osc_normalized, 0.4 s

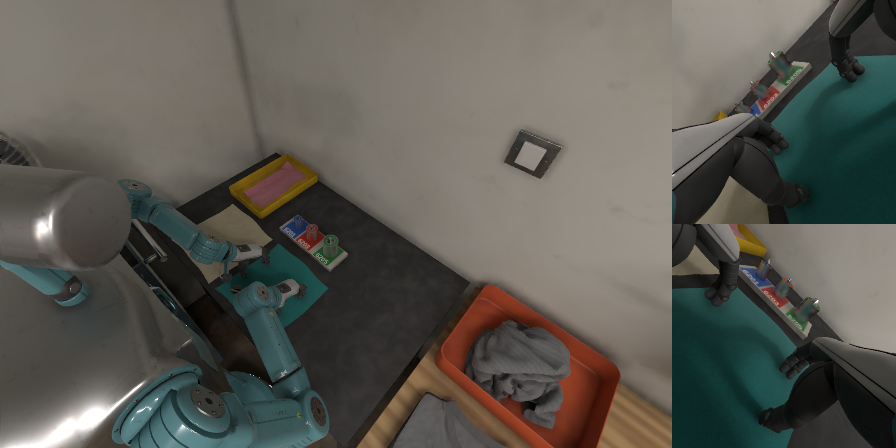R 392 -38 16, 0 0 -100, 100 -1 0, 60, tips 15 9 125, 21 84 126, 4 84 125. L 404 134 16, 0 0 -100, -99 12 0, 60, tips 15 -10 125, 21 -84 125, 4 -85 125. Base. Camera 153 -426 903, 49 42 -76, 66 -76 1

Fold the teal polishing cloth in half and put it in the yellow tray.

[0.000, -0.001, -0.031, 0.000, 0.000, 0.000, -0.25, -0.001, 0.006, -0.007, 0.000, 0.002, -0.006, -0.001, 0.008, 0.004, -0.004, 0.002, -0.025, 0.000, 0.000, 0.000, -0.26, 0.001, 0.007, -0.003, 0.000, 0.000, 0.000, 0.000, 0.000, 0.000, 0.000, 0.000, 0.000]
